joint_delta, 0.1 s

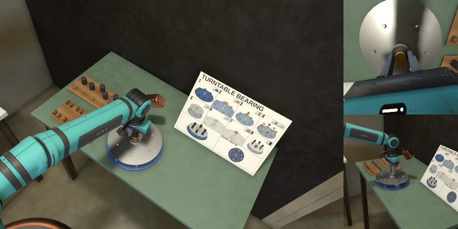R joints 3 5 103 0 72 -16, 692 -32 880, 0 0 -100, -24 97 0, 37. Camera 246 -393 1847, 53 26 -81, 60 -79 14

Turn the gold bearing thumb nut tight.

R503499501505497171500
